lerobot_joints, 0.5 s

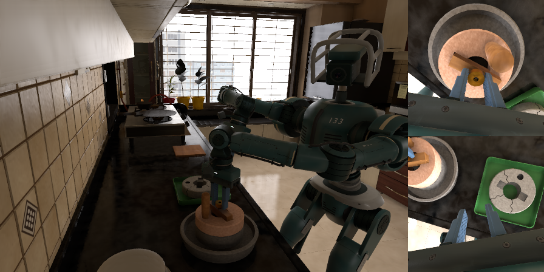R joints 112 52 -96 127 -95 80 65, 426 -160 190, 42 9 -90, 20 -98 0, 34. L joints 90 7 -80 55 -96 98 70, 575 40 125, 0 1 -100, 38 -93 -1, 28. Torso joints 348. Base. Camera 967 672 552, -45 -85 -28, -89 46 1
{"right_j1.pos": 112.0, "right_j2.pos": 52.3, "right_j3.pos": -96.2, "right_j4.pos": 127.4, "right_j5.pos": -95.2, "right_j6.pos": 79.7, "right_j7.pos": 64.9, "right_grip.pos": 31, "left_j1.pos": 89.7, "left_j2.pos": 6.6, "left_j3.pos": -80.3, "left_j4.pos": 54.6, "left_j5.pos": -96.0, "left_j6.pos": 98.0, "left_j7.pos": 69.6, "left_grip.pos": 25, "t1.pos": 347.8, "forward.pos": 0.0, "left.pos": 0.0, "turn_left.pos": 0.0}

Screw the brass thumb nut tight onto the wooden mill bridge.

{"right_j1.pos": 112.0, "right_j2.pos": 52.3, "right_j3.pos": -96.2, "right_j4.pos": 127.4, "right_j5.pos": -95.2, "right_j6.pos": 79.7, "right_j7.pos": 64.8, "right_grip.pos": 31, "left_j1.pos": 90.4, "left_j2.pos": 6.8, "left_j3.pos": -82.0, "left_j4.pos": 54.7, "left_j5.pos": -94.4, "left_j6.pos": 97.0, "left_j7.pos": 0.0, "left_grip.pos": 0, "t1.pos": 347.6, "forward.pos": -0.1, "left.pos": -0.1, "turn_left.pos": 0.0}
